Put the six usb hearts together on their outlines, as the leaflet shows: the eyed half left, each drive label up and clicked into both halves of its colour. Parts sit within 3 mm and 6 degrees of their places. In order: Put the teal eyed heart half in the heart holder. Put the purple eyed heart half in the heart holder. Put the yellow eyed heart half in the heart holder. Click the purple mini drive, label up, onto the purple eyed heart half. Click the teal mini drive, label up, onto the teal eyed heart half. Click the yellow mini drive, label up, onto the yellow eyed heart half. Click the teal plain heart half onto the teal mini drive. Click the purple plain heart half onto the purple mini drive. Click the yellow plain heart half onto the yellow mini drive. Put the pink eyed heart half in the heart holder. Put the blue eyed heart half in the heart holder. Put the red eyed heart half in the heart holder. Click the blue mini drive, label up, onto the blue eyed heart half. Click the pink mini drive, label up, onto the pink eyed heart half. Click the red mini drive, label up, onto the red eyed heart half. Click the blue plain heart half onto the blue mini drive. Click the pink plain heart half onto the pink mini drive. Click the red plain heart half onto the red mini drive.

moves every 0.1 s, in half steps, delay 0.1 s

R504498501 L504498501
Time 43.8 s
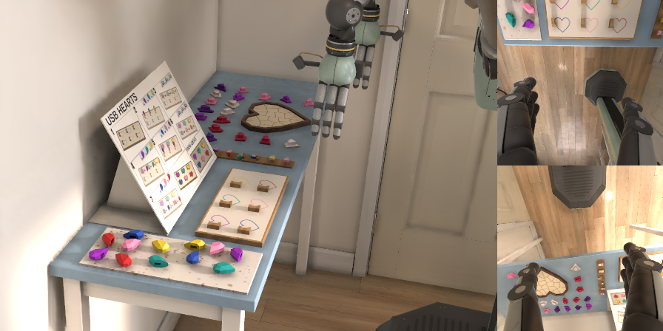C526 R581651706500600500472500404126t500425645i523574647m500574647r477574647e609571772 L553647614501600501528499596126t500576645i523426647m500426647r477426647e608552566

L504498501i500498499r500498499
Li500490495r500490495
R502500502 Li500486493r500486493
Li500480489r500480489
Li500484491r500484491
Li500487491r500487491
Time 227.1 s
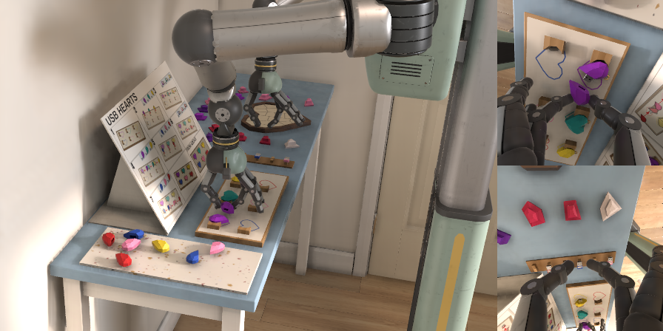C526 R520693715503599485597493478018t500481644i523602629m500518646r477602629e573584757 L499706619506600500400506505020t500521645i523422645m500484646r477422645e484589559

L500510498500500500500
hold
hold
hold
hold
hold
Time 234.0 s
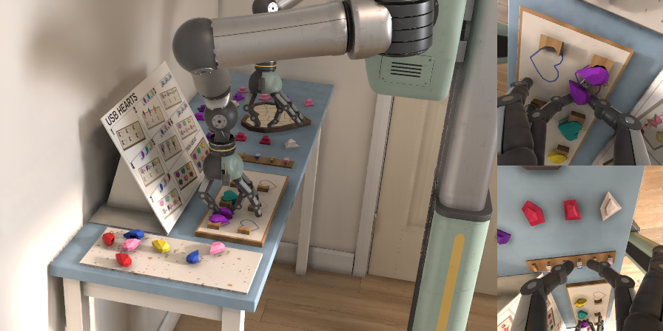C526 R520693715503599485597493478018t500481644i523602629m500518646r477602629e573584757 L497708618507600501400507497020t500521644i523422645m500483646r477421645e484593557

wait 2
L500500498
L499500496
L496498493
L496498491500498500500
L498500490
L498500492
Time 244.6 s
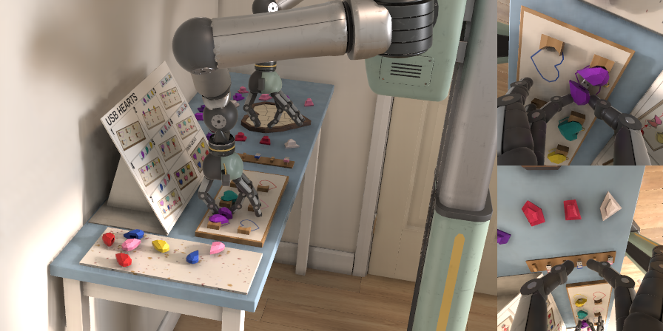C526 R520693715503599485597493478018t500481644i523602629m500518646r477602629e573585757 L497708618508600501400508496020t500521644i523422645m500484646r477422645e484592557

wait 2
L502500500
L502498502t500493498m500514495
Lt500498500m500505499
L502496500t500501500m500499500
L502496498
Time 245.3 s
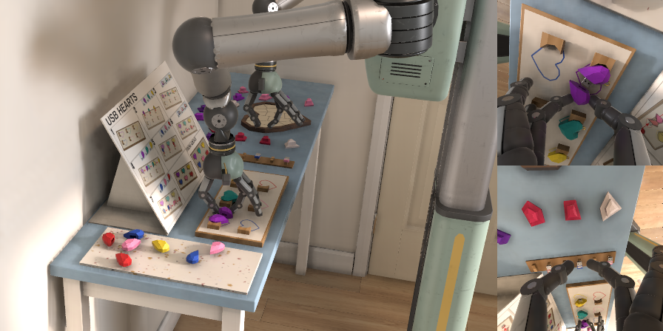C526 R520693715503599485597493478018t500481644i523602629m500518646r477602629e573585757 L497708619508600500400508496021t500522645i523422645m500483646r477422645e484592558

L502496498t500501499
Lm500499500
L502500498t500501500i500498499m500499500r500498499
Lt500499500i500475484m500501500r500476484
Lt500495499i500478487m500508498r500479487
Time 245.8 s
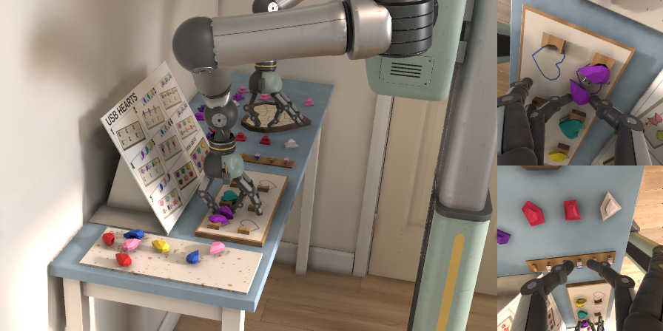C526 R520693715503599485597493478018t500481644i523602629m500518646r477602629e573585757 L498708619508600500400508496025t500523644i523421644m500481646r477421645e484592558

Li500490495m500509497r500490494
Lt500501500i500492494m500499500r500492493
Lt500497499i500497497m500504498r500496497
Lt500493498i500499499m500510497r500501501
Lt500490497i500505504m500515495r500506505
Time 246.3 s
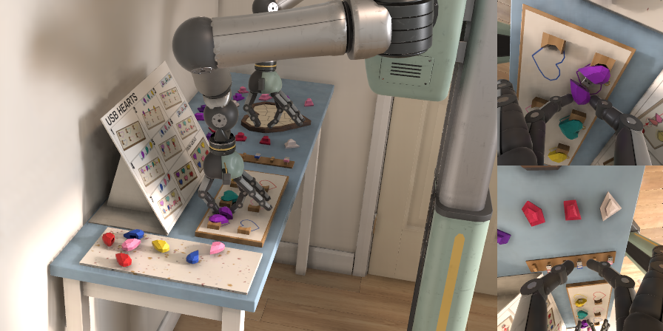C526 R520693715503599485597493478018t500481644i523602629m500518646r477602629e573585757 L498708619508600500400508496022t500523644i523401632m500483646r477399631e484592558

Lt500490497i500506505r500506505
Lt500490497i500505504r500506505
Li500504503r500507505
Lt500490497
Lm500514495
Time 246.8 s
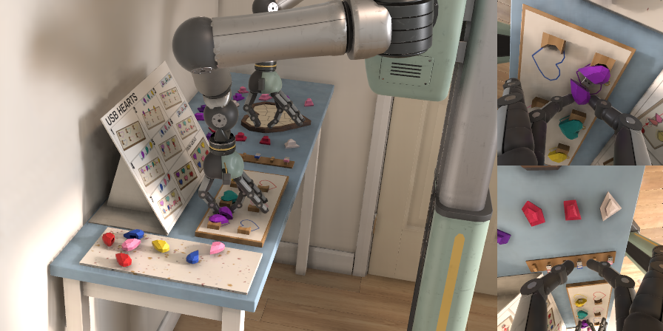C526 R520693715503599485597493478018t500481644i523602629m500518646r477602629e573585757 L498708619508600500400508496019t500521644i523409639m500484646r477409639e484592558

Li500502501r500503502
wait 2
Li500503501
Li500504502
Li500505503
L502500498i500506503
hold
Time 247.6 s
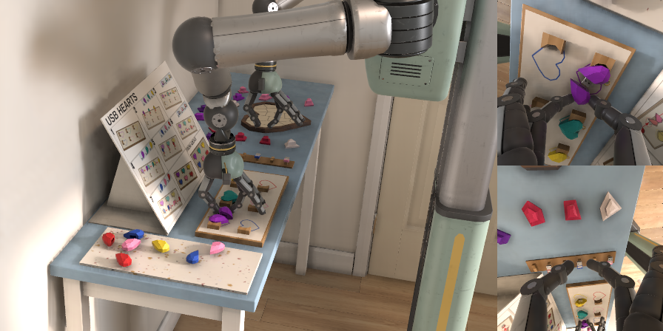C526 R520693715503599485597493478018t500481644i523602629m500518646r477602629e573585757 L498708619508600500400508496019t500521644i523416642m500484646r477413641e484592558

L502502498t500492498i500502501m500511496
Lt500497499i500498499m500504499
Lt500501500i500497498m500499500
hold
Lt500501500i500498499
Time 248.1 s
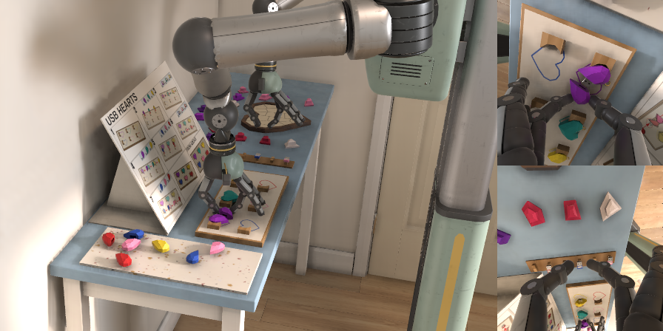C526 R520693715503599485597493478018t500481644i523602629m500518646r477602629e573585757 L498708619508600500400508496022t500522644i523418643m500483646r477413641e484593558

Lt500502500m500500499
Lt500503500m500499500
hold
Lm500499500
Lt500502500
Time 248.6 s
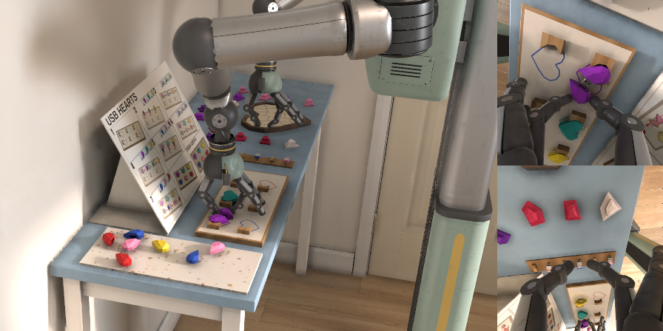C526 R520693715503599485597493478018t500481644i523602629m500518646r477602629e573585757 L498708619508600500400508496025t500524644i523416642m500481646r477413641e484593558

Lt500502500
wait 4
Lt500501501
hold
hold
hold
L501498496
Lt500500501i500482487m500500501r500484488
L499498494500502502500t500496500m500504500
L499498494t500495500
